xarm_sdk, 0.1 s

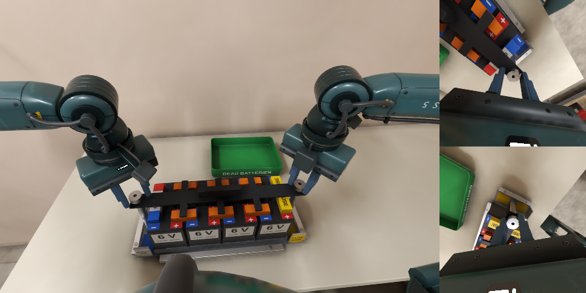R 338 -230 145, -1 0 -100, -83 -56 1, 23. L 368 113 144, 0 1 -100, -47 88 1, 33. Base. Head -10 42. Camera 111 -15 485, 73 -13 -67, -17 -98 0
right.set_servo_cartesian([337.6, -230.2, 144.8, 179.7, 0.3, -55.9])
right.set_gripper_position(181)
left.set_servo_cartesian([368.1, 113.1, 144.5, 179.7, 0.4, -151.7])
left.set_gripper_position(255)
base.move(0.0, 0.0, 0.0)
head.move(-10.0, 42.0)

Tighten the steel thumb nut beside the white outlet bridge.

right.set_servo_cartesian([337.9, -228.3, 144.8, 179.7, 0.3, -85.4])
right.set_gripper_position(3)
left.set_servo_cartesian([368.3, 114.2, 144.5, 180.0, 0.0, -122.2])
base.move(0.0, 0.1, 0.0)
